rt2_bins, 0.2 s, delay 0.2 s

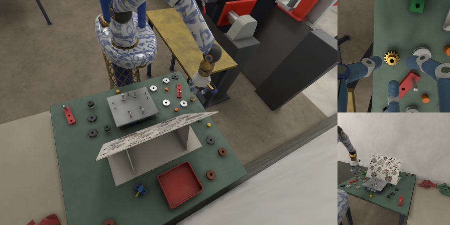R 533 233 74, 2 -1 -100, -38 -93 0, 40, tips 0 -28 147, 25 14 147, -25 14 147. Base. Camera 914 -191 725, -42 31 -85, 42 90 12

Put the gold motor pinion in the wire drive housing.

0 127 130 115 128 128 128 182 128 128 128 128 128 128 128 128 128 128 128 128
